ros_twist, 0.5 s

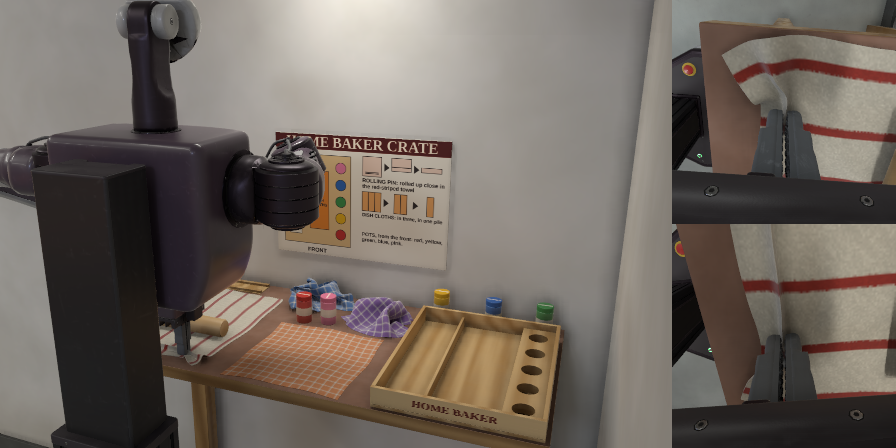R 246 121 14, 0 0 -100, 100 -1 0, 2. L 247 321 14, 0 0 -100, 100 -1 0, 2. Base. Camera -828 -661 672, 89 35 -28, 37 -93 0

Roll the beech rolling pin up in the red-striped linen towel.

right_twist: {linear: {x: 0.006, y: -0.003, z: 0.049}, angular: {x: 0.00, y: -0.01, z: -0.02}}
right_gripper: {position: 0.003}
left_twist: {linear: {x: 0.008, y: -0.002, z: 0.050}, angular: {x: 0.01, y: 0.01, z: 0.00}}
left_gripper: {position: 0.003}
cmd_vel: {linear: {x: 0.000, y: 0.000}, angular: {z: 0.000}}
